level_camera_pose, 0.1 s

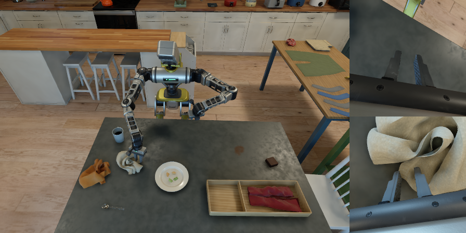R -263 1196 849, -4 99 -12, -94 0 35, 26. L 133 1039 1110, -7 87 49, 98 -4 21, 26. Base. Camera 1210, -1 68 73, 100 1 0
R434799462496599488406500535026 L533760528493587549598496521026 B500500500

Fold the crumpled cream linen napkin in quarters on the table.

R433800463496599488406500535024 L533760527
